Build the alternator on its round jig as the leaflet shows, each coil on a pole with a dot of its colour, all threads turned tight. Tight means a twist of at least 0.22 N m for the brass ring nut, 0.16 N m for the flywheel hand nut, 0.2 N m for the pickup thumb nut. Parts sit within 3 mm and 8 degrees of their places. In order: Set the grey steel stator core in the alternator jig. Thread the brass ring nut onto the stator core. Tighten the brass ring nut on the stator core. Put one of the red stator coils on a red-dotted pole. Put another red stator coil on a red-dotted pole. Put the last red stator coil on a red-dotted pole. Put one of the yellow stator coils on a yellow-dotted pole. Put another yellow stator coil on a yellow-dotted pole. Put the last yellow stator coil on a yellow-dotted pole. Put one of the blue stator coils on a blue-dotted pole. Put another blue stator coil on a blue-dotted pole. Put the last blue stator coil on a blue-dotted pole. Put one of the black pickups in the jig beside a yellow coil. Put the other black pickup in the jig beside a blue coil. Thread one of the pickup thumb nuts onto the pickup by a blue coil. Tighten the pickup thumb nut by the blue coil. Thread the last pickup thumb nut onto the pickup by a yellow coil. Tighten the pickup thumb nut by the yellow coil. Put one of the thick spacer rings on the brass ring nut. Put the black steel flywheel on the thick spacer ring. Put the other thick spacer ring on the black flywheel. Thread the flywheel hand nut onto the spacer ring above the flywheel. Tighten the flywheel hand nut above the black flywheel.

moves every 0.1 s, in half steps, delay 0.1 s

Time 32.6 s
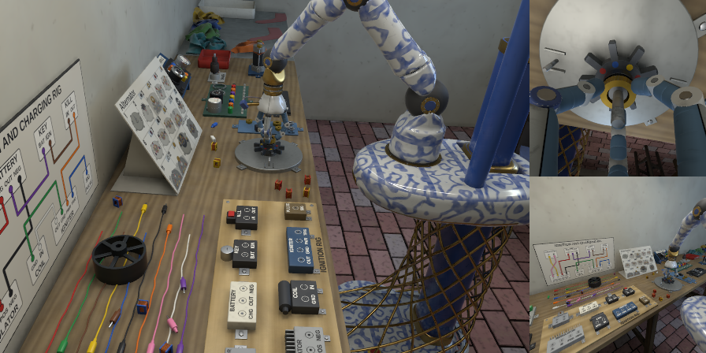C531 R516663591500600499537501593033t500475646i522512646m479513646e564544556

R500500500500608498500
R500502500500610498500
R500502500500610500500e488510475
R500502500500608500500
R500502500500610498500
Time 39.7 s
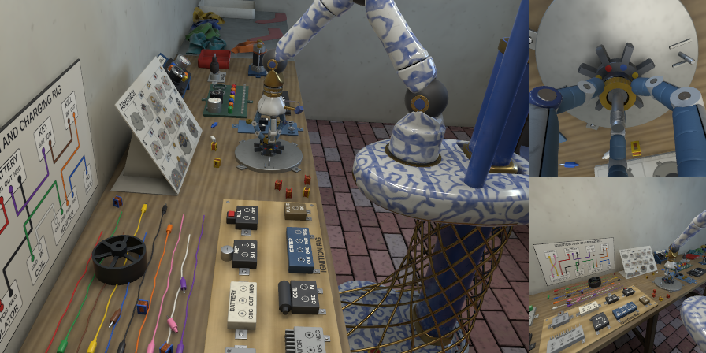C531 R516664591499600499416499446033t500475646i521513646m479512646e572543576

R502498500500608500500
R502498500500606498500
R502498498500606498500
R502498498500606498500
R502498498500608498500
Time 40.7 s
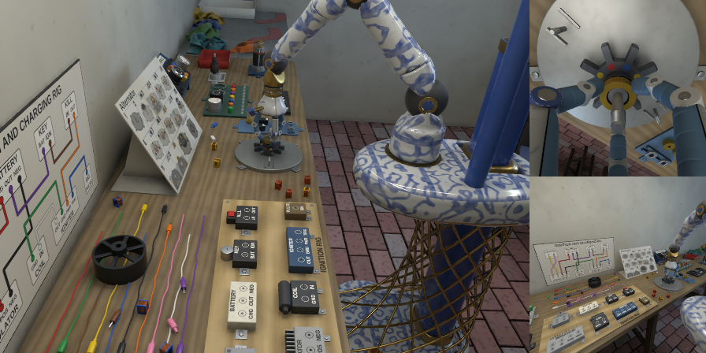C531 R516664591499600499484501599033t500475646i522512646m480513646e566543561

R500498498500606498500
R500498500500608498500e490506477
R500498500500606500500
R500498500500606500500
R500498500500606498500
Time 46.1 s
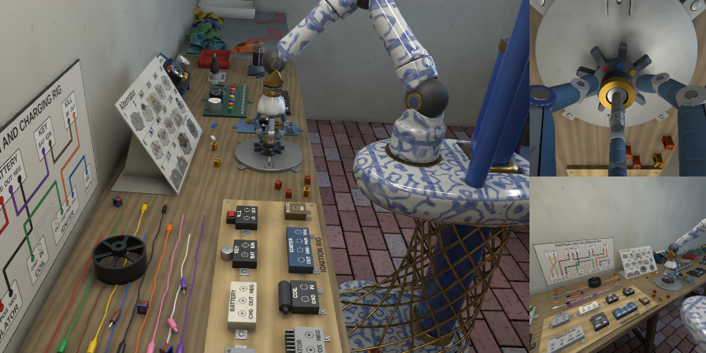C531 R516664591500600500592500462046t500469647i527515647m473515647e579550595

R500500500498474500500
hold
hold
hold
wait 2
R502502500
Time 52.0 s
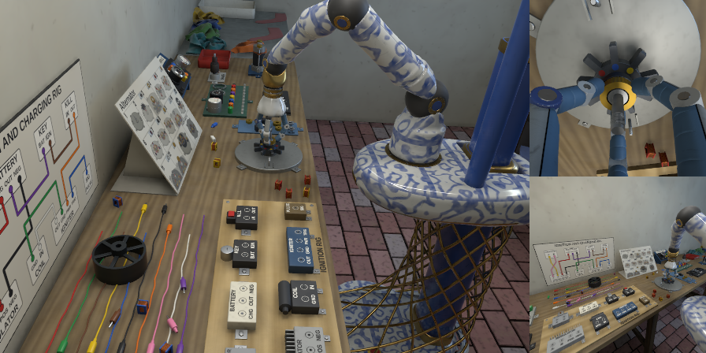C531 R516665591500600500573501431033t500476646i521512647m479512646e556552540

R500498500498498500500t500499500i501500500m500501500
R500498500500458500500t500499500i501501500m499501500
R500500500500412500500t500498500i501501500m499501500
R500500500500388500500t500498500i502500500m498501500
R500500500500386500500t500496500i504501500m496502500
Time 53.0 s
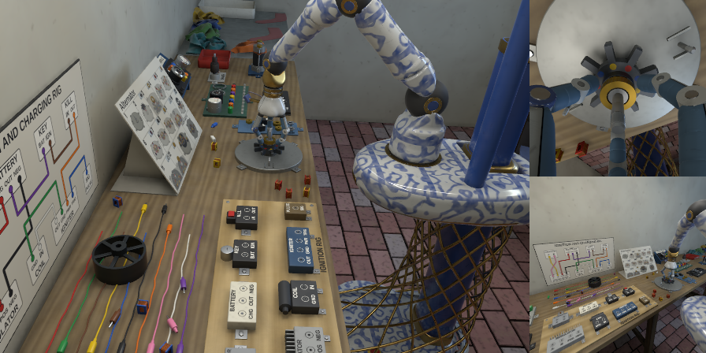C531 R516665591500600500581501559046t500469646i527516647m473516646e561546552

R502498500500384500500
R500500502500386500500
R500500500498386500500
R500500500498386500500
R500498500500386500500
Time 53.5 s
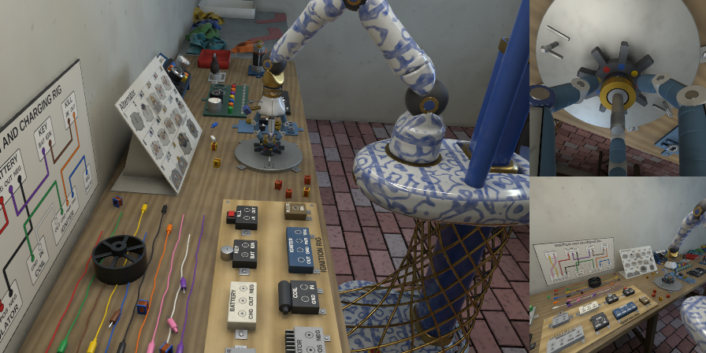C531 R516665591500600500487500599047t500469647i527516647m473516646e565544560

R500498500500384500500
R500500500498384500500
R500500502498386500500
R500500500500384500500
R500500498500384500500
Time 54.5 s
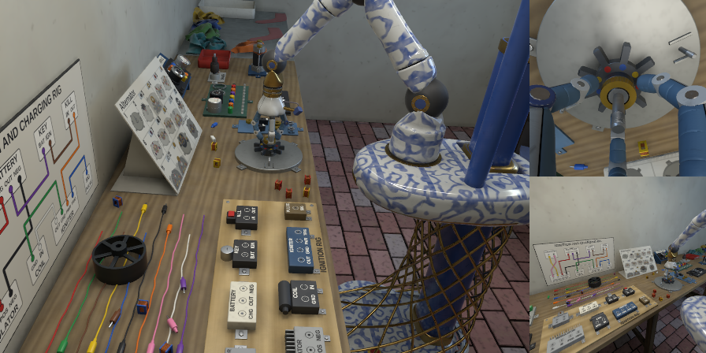C531 R516664591500600500423500436047t500469647i527516647m473516646e572544578

R500502500498386500500
R500500500500386500500
R500500500500384500500
R500500500500386500500
R500500500498386500500
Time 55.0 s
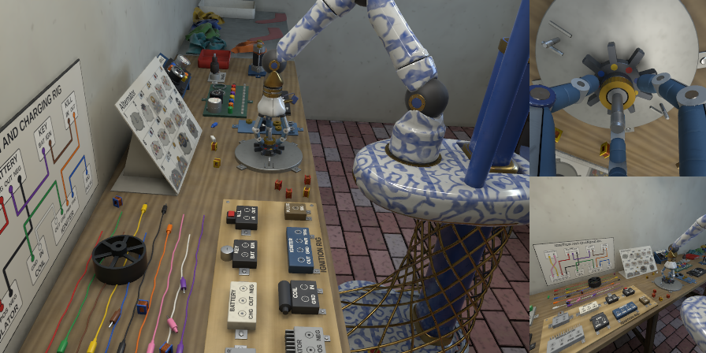C531 R516664591500600500519500402047t500469647i527516647m473516646e576546586

R500500500498384500500
R500500500500386500500
R500500500500394500500
R500500500500432500500
hold
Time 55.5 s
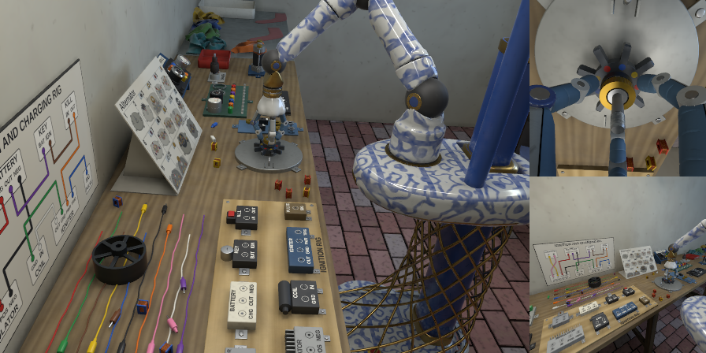C531 R516664591500600500594500467047t500469647i527516647m473516646e579550595

hold
hold
R500498500498502500500t500505500i495497500m505497500
R500498500498504500500m508495500
R502500500498508500500t500505500i495497500m504498500
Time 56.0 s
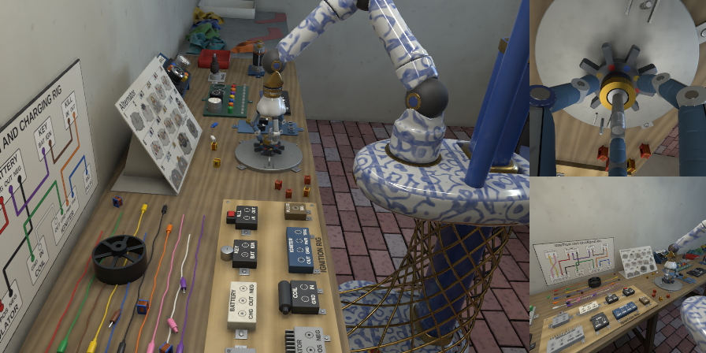C531 R516664591500600500597500478045t500470647i527515647m474515646e580551596

R500500498500510500500t500505500i495497500m504498500
R500500500500512500500t500501499i498499499m502499499
R500500500500518500500t500506498i492496497m508495497
R500500500500528500500t500510496i486493493m513491494
R500500500500540500500i487493494
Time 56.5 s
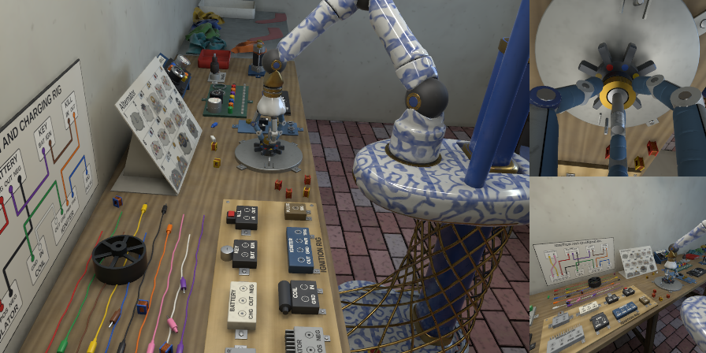C531 R516664591500600499594500467035t500474646i523513647m478513647e579550596

R500500500500560500500
R500500500500578500500i488494495
R500500500502592500500t500510496i487494494m513491494
R500500500502602500500t500511495i485493493m515490492
R500498500500608498500t500513495i483492492m516489492
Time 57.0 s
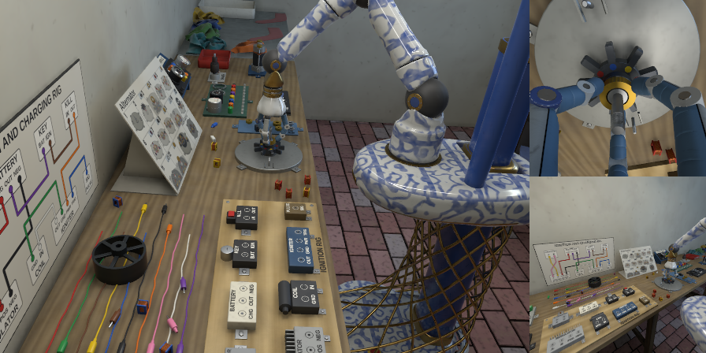C531 R516664591499600499559500420033t500475646i522512646m479512646e577547590

R500498500500608498500i483491492m517489491
R502498500500608500500
R502498500500608500500
R502498500500606498500
R500498500500608498500
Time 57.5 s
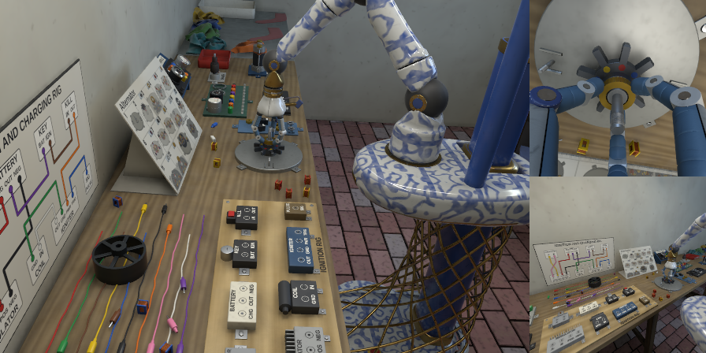C531 R516664591499600499464499407033t500475646i521512646m479512646e574544581

R502498500500608500500
R502498500500608500500
R502498500500608498500
R500498500500608498500
R502498500500606498500
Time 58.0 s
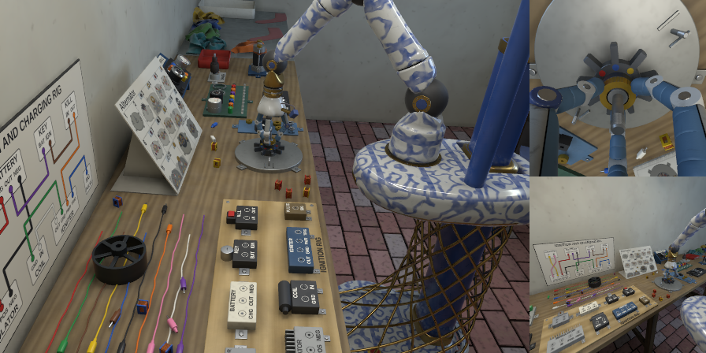C531 R516665591499600499402499480033t500475646i521512646m479512646e571543573

R502498498500606500500
R502500498500606500500
R502500500500608500500
R500498500498608498500
R500498498498608498500
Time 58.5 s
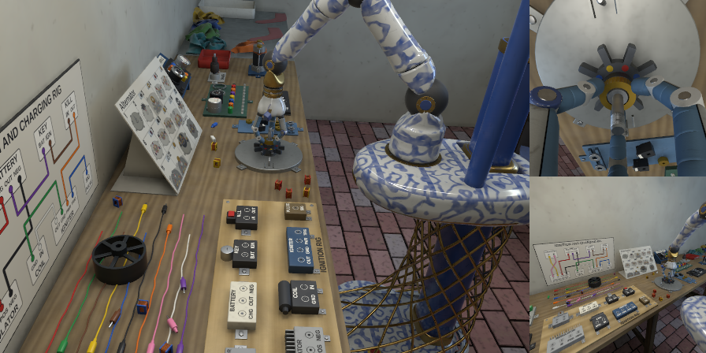C531 R516665591499600499430500571033t500475646i521512646m479512646e567543565

R500500498500606500500
R502500498500606500500e492502474
R500498498500608498500
R500500500500608498500i482492492m516488492
R500500498500606498500
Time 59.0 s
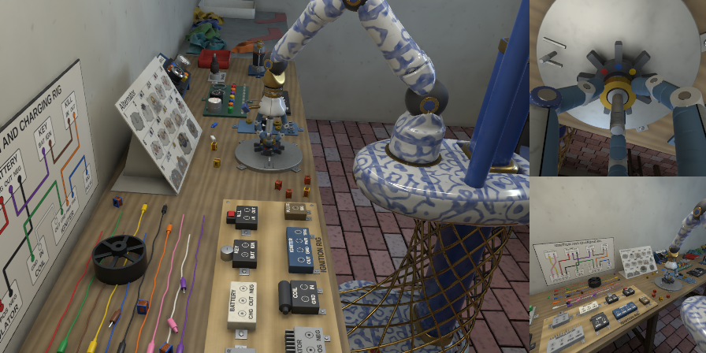C531 R516665591499600499522501597033t500475646i521512646m479512646e564544558

R500498498500600500500
R500500500500564500500t500513494m515485491
R500500500i479497491m513482491
Ri478500492m511479492
R500500500500498500500
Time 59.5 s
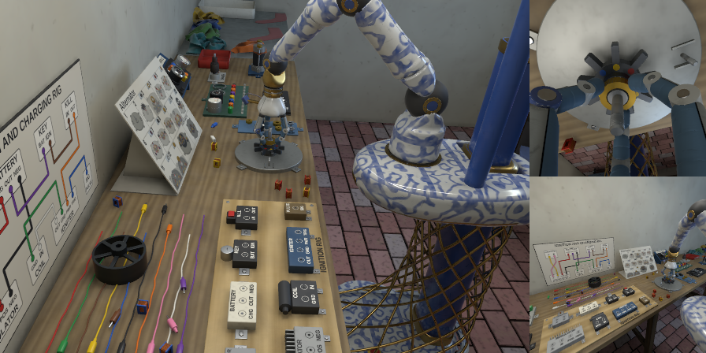C531 R516665591499600499578501562033t500475646i523508646m482517646e562546552

Ri478501492m511478491
hold
Ri479502493m511477491
hold
R502500498500508500500t500519491i473498487m519473484
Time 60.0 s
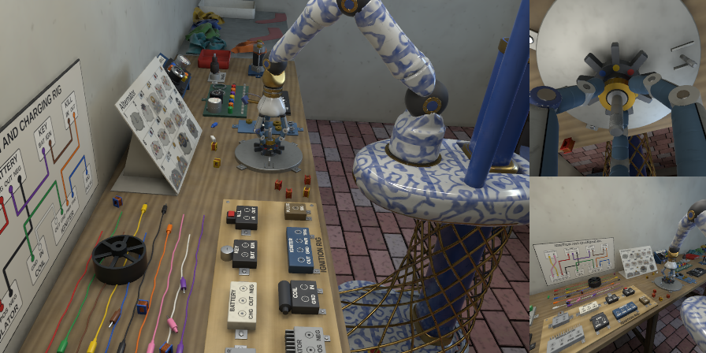C531 R516665592499600499577501563033t500475646i522509646m480516646e562546553

R502500498502520500500t500522489i469496484m523471480
R502500498502530498500
R502498496500536498500t500522489i469497484m522471481
R502498498500532500500m522470481
R502500496500522500500i468498485m521469481
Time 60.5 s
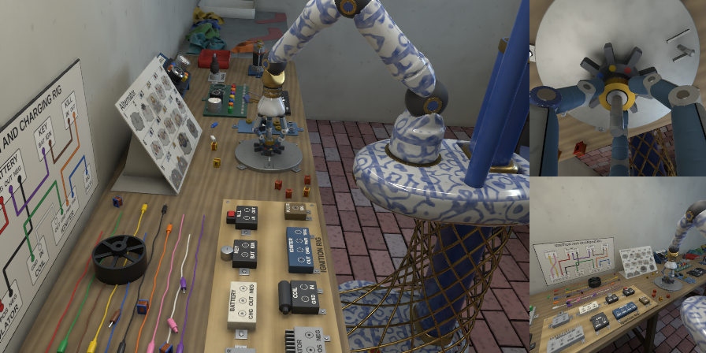C531 R516665592500600500588500548032t500476646i522509646m480516646e561547551

R500498500500496500500
Ri468500485
hold
hold
Rm522469480
R500500500500500500500
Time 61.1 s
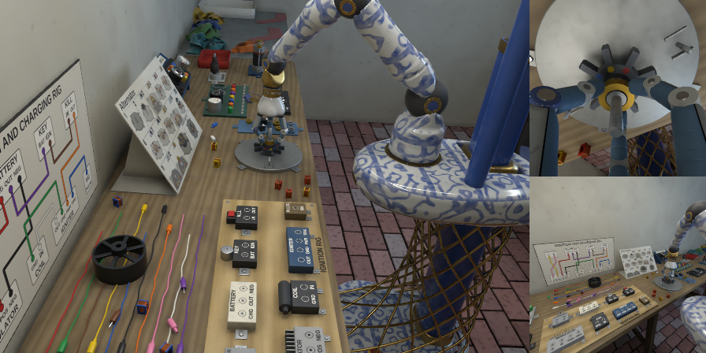C531 R516665592500600500589500547032t500476646i520510646m479515647e560547551

Ri470500486m522468480
hold
hold
R500500500500500500500
Ri471501486m523468479
hold
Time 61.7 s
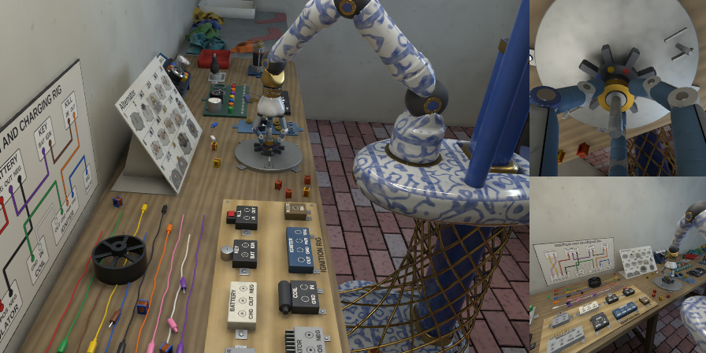C531 R516665592500600499587500548032t500476646i519510646m477514647e560547551

hold
Ri478495488
Ri490486493
Ri503484501m524471480
Rt500522490i502487501m525475481
R496500498500500502500t500511496i500496500m511488494
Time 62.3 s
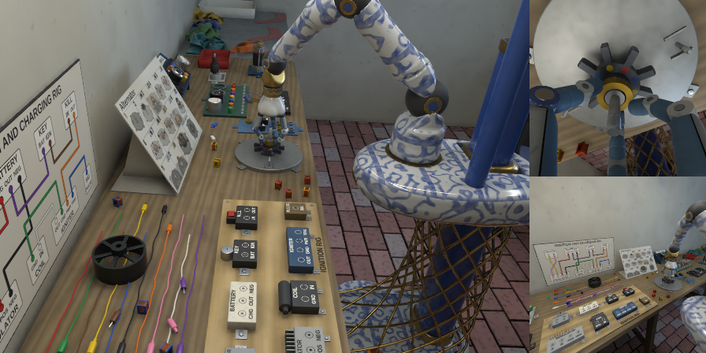C531 R516665592500600499588500548032t500474646i501521639m478512646e560547551

R498500496500496502500t500501500i499501499m499500500
R498500496500494500500t500499500i500501499m498500500
Rt500498500i501501500m498500500
Ri502501500m498500500
Rt500496499i504501500m497501499
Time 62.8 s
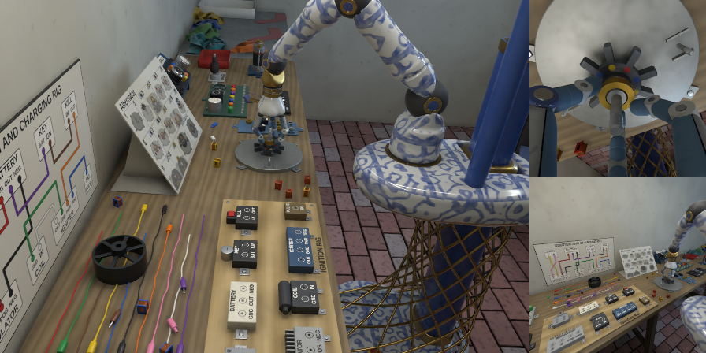C531 R516665592500600500586500551037t500472646i502524639m476514647e561547551

Rt500490500i521502505m492504500
Rt500485500i535502506m488507500
R500508500500484502500t500485501i541506505m487508500
R500520502500464502500t500492501i523501503
R500526502500466502500t500497500i507498501
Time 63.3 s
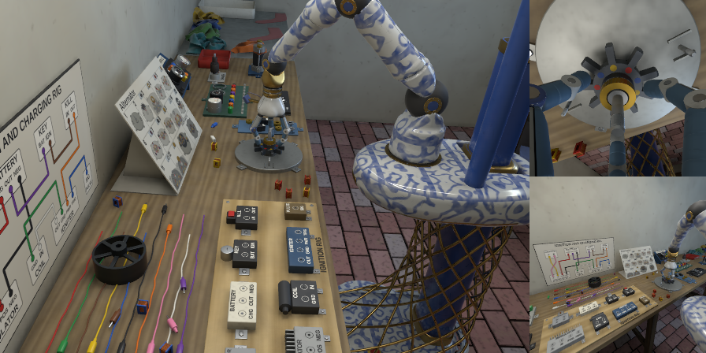C531 R516665591500600500584500554067t500457646i533525646m465520647e561547551

R500526502
R500518500
R500506500500500500500
hold
hold
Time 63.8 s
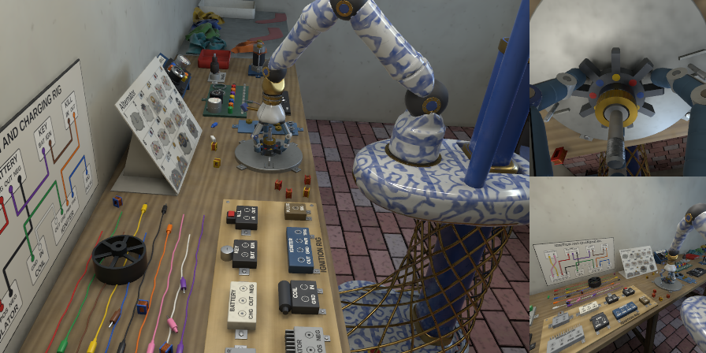C531 R516671592499600500575501566076t500454646i540524647m460523646e559549554

Rt500501500i499499500m501500500
Rt500507500i494496500m506497500
Rt500512500i490494500m510494500
Rt500512500i490494500m510494500
Rt500504500i496498500m503498500
Rt500506498i493495497m508495497
Rt500514495i483490493m519489493
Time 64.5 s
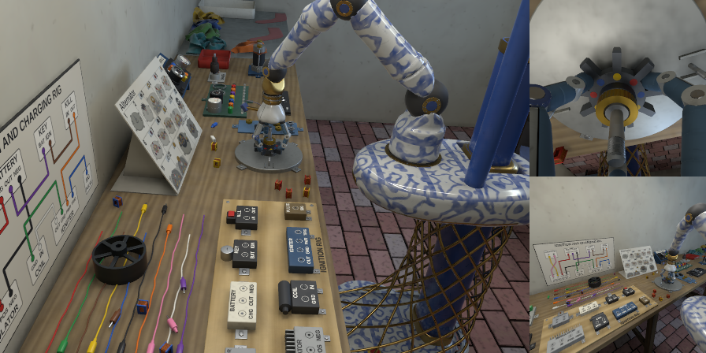C531 R516671592499600500575501566058t500463647i532519647m467519647e559548554

Rt500521492i475485489m527484488
Rm526485489
Ri477486490
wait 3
R500498500502502500500
R500498500502506500500
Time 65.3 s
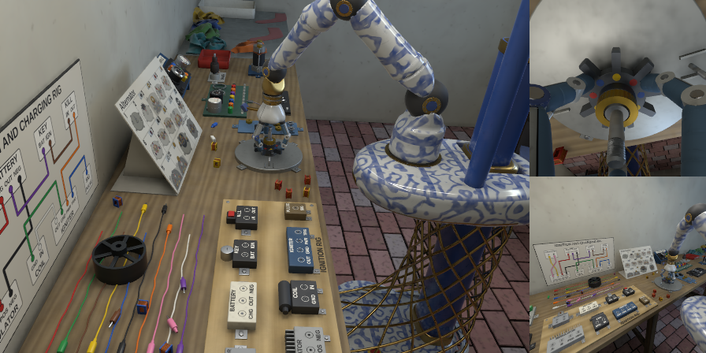C531 R516671592499600500575501566054t500465646i530517646m469518646e559549554

R500498502500506500500
R500498502500506500500
hold
R500498500500502500500
hold
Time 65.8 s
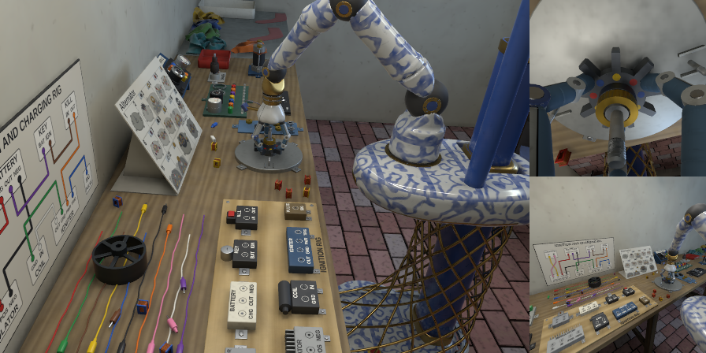C531 R516671592499600500578500563054t500465646i530517646m469518646e559549553

hold
Ri477487490m524484489
hold
hold
R500496500
hold
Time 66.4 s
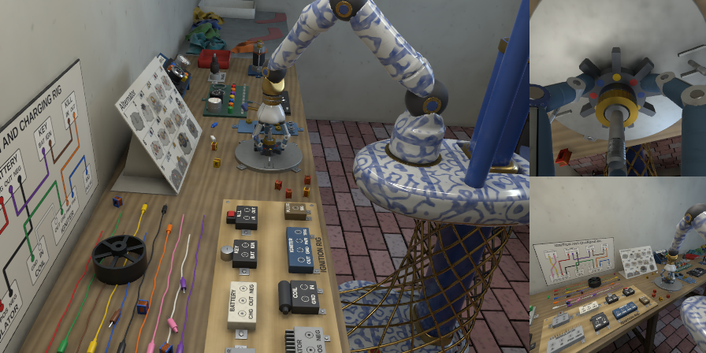C531 R516671592499600500578500563054t500465646i530518646m469518646e558549553

hold
Rt500510497i488493496m513492496
R500494502t500499500i499500500m501500500
Ri501500500m499500500
R500488500t500499500i501501500m499501500
R500468500t500499500i502501500m499501500
R500446500t500498500i502501500m499501500
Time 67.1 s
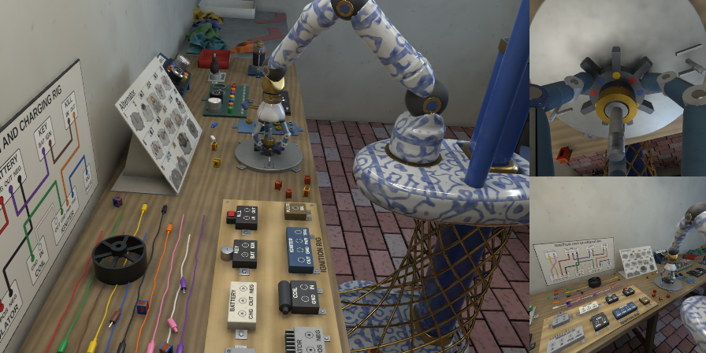C531 R516669592499600500578500563059t500463646i531519646m467519646e559548553

R502422498t500496500i505502500m497502500
R502412494500494498500t500496500i505502500m497502500
R508436469500468498500
R512470445500436498500m498501500
R515498429500410500500
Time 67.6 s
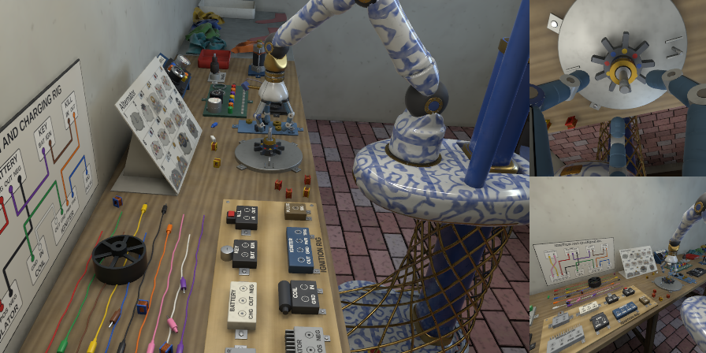C531 R517651588499600500567500574068t500458646i536521646m464521646e569539549

R515514425500398500500
R515518427500392498500t500499500
R515518431500394498500
R516518433498392500500
R516518433498394500500
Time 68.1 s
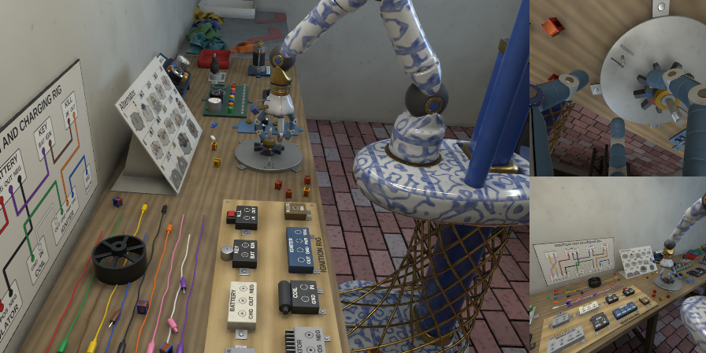C531 R520654568500600501478499598069t500457646i537521646m463521646e576535547

R515518429500392498500t500500501
R515518425500396498500
R515518427498412500500
R514516439498432500500
R508510463498462500500
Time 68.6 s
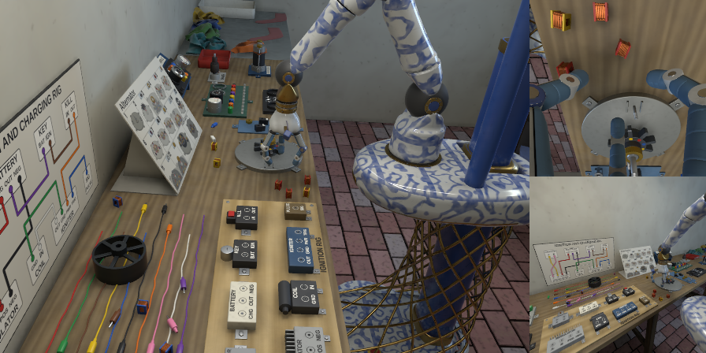C531 R524659549500600500410499543069t500457647i537521646m463521646e578534546

R501504486500486500500
R500500500
hold
R500502500t500503500i498499501m502499501
R501516490498502500500t500509500i493496501m507496501
R501532478498504498500t500513500i490494501m510494500
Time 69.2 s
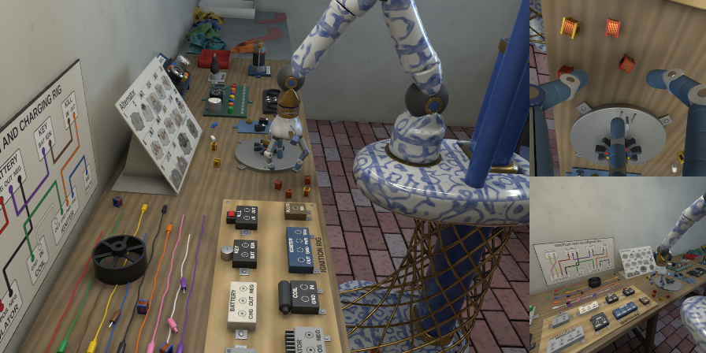C531 R525661546500600501405499532069t500458647i537521646m463521647e577534545

R500544476498504498500t500513500i489494500m511494500
R501548482500504500500t500502499i495498499m505497499
R501544490t500507498i492495497m509495497
R502534496t500503500i498499500m502499500
R500518500i497498501m503498501
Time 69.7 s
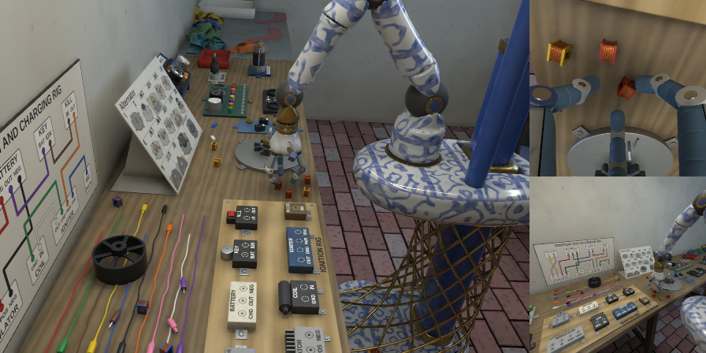C531 R525672541500600500406500535042t500471646i525515646m475514646e569540542

Rt500502499i496498499m504498499
Rt500511496i485492494m515491494
Rt500502499i497499499m503498499
Rt500506502i495497501m505497501
Rt500507502i495497501m506498501
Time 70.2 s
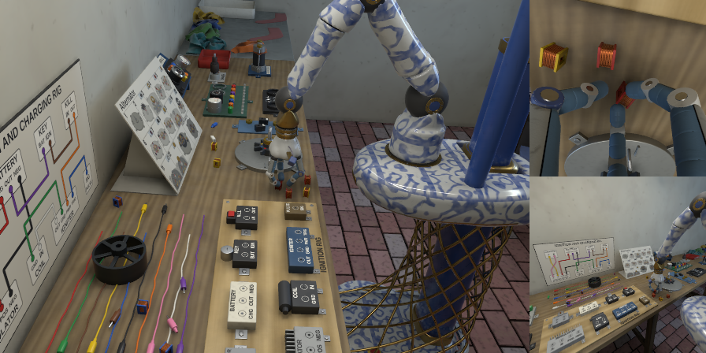C531 R525674541500600500406500535021t500481644i516509644m484508644e567541542

Rt500507502i495497501m506498501
Rt500509500i494498501m506499501
Rt500510498m507500500
Ri493500500m508500500
Ri490500498m509500498
